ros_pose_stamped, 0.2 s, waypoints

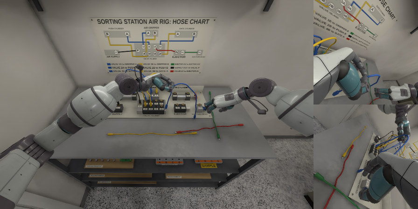R 615 -348 124, 36 -5 -93, 8 100 -2, 45, tips 21 25 153, 34 91 154, 9 91 154. L 647 -91 264, -20 -92 -33, -97 15 18, 0, tips 24 -48 134, 28 -66 136, 9 -56 79. Base. Head 0 45. Camera 118 0 665, 71 0 -71, 0 -100 0
right_pose: {position: {x: 0.6152, y: -0.3483, z: 0.1237}, orientation: {x: 0.039, y: 0.982, z: -0.017, w: 0.185}}
right_gripper: {position: 0.0450}
right_thumb: {thumb_x: 0.0212, thumb_y: 0.0254, thumb_z: 0.1534}
right_index: {index_x: 0.0339, index_y: 0.0905, index_z: 0.1544}
right_middle: {middle_x: 0.0093, middle_y: 0.0910, middle_z: 0.1542}
left_pose: {position: {x: 0.6472, y: -0.0912, z: 0.2643}, orientation: {x: 0.571, y: -0.583, z: 0.317, w: 0.483}}
left_gripper: {position: 0.0000}
left_thumb: {thumb_x: 0.0240, thumb_y: -0.0478, thumb_z: 0.1340}
left_index: {index_x: 0.0277, index_y: -0.0656, index_z: 0.1359}
left_middle: {middle_x: 0.0089, middle_y: -0.0557, middle_z: 0.0786}
base: {forward: 0.0000, left: 0.0000, turn_left: 0.000}
head: {pan: -0.001, tilt: 0.785}

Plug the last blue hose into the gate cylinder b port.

right_pose: {position: {x: 0.6103, y: -0.3315, z: 0.1165}, orientation: {x: 0.031, y: 0.978, z: -0.024, w: 0.202}}
right_gripper: {position: 0.0448}
right_thumb: {thumb_x: 0.0214, thumb_y: 0.0259, thumb_z: 0.1534}
left_pose: {position: {x: 0.6469, y: -0.0914, z: 0.2645}, orientation: {x: 0.571, y: -0.583, z: 0.317, w: 0.483}}
left_thumb: {thumb_x: 0.0282, thumb_y: -0.0708, thumb_z: 0.1198}
left_index: {index_x: 0.0326, index_y: -0.0440, index_z: 0.1204}
left_middle: {middle_x: 0.0089, middle_y: -0.0550, middle_z: 0.0790}
base: {forward: 0.0001, left: 0.0000, turn_left: 0.000}
